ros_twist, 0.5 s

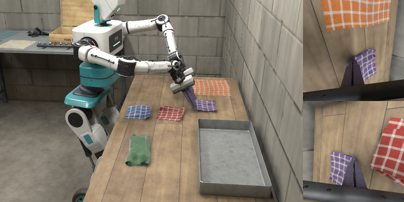R 631 -90 29, 48 9 -87, -86 -15 -49, 4. L 612 17 28, 51 -14 -85, 86 16 49, 2. Base. Camera 914 -1910 876, -25 88 -41, 96 28 0

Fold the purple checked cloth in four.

right_twist: {linear: {x: -0.007, y: -0.001, z: -0.006}, angular: {x: -0.01, y: 0.03, z: 0.00}}
right_gripper: {position: 0.005}
left_twist: {linear: {x: -0.008, y: -0.002, z: -0.006}, angular: {x: -0.01, y: 0.03, z: -0.01}}
left_gripper: {position: 0.002}
cmd_vel: {linear: {x: 0.000, y: 0.000}, angular: {z: 0.000}}
